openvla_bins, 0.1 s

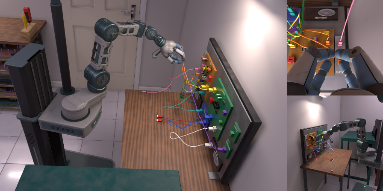R 230 -224 1497, 73 52 44, 47 -85 23, 20, tips 0 -13 159, 12 0 158, 0 26 158, -25 0 157. Base. Camera 1068, 9 -78 -62

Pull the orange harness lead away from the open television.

128 126 129 128 127 127 26 128 128 128 128 128 128 128 128 128 128 128 128 128 128 128
